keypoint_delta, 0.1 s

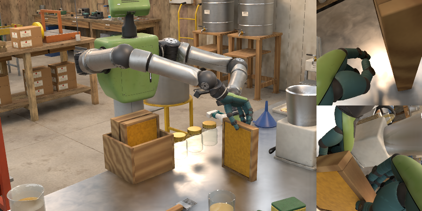R 296 573 1564, 28 88 -38, 80 0 59, 22, tips 18 22 125, 22 58 126, 5 59 126, -12 58 122, -27 54 109. L 297 712 1659, -29 95 -13, -69 -11 72, 0, tips 33 -78 94, 29 -110 121, 5 -40 64, -10 -38 59, -22 -37 55. Camera 1626, -1 30 96, 100 4 0

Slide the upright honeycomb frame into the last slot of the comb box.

R494472501513501508489501491t500533490i498482493m500489495r501495498l500500500 L514480512501501501501501501t500500500i500500500m500500501r500500500l500500501
